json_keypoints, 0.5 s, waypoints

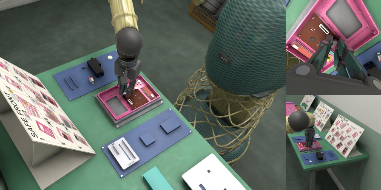R 634 -109 44, 0 0 -100, 48 -88 0, 16. Camera 1017 394 799, -43 -46 -78, -79 60 8
{"arm": {"points": [634.3, -108.8, 163.9, 625.4, -93.1, 44.0, 642.7, -124.4, 43.9]}}

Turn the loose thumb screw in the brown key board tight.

{"arm": {"points": [644.7, -115.4, 163.4, 626.5, -115.0, 43.4, 662.2, -115.9, 43.3]}}
